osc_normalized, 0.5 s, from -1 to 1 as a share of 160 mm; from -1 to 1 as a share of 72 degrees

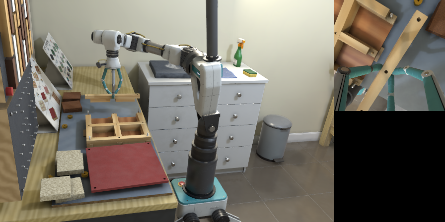R 487 -155 125, 0 5 -100, 0 -100 -5, 19, tips 0 -24 199, 7 9 197, -8 9 197. Base. Camera 632 1401 784, -25 -87 -43, -97 24 7

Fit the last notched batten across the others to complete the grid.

[0.005, 0.224, -0.137, 0.004, 0.001, 0.000, 0.95, 0.000, 0.000, 0.000, 0.000, 0.000, 0.000, 0.000, 0.000, 0.000, 0.000, 0.000, 0.000]
